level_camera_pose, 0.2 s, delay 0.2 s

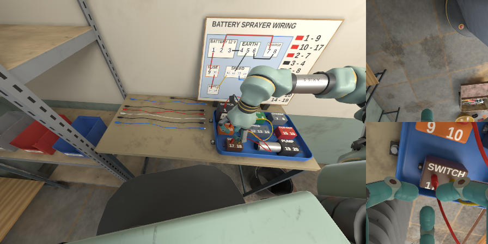R 207 426 291, 0 100 0, 94 0 -35, 23, tips 0 -19 133, 17 10 132, -17 10 133. L -411 205 50, 0 100 0, 99 0 17, 142, tips 0 82 147, 71 -41 147, -71 -41 147. Base. Head -10 50. Camera 531, 0 77 64, 100 0 0
R552606323500600500594500465023t500500500i500500500m500500500 L397551263500600500599500517142t500500500i500500500m500500500 B500500500 E500500

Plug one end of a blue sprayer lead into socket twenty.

R543594328507600501575495434023i501501500 L397551263500600500598500517142
